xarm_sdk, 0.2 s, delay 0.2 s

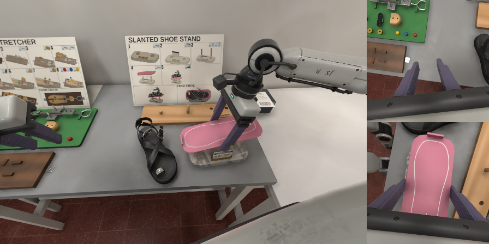R 404 -235 92, 3 21 -98, 99 -16 0, 106. L 458 240 179, 38 0 -93, 0 -100 0, 45. Head -18 48. Camera 145 -25 491, 64 -21 -74, -31 -95 0
right.set_servo_cartesian([404.0, -235.3, 91.6, -179.8, -12.0, 80.6])
right.set_gripper_position(701)
left.set_servo_cartesian([458.3, 239.8, 179.1, -180.0, -22.1, 0.0])
left.set_gripper_position(297)
head.move(-18.1, 48.0)

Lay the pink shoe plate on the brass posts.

right.set_servo_cartesian([404.0, -235.3, 91.6, -179.8, -12.0, 81.0])
right.set_gripper_position(791)
left.set_servo_cartesian([458.3, 239.6, 179.2, -180.0, -22.1, 0.0])
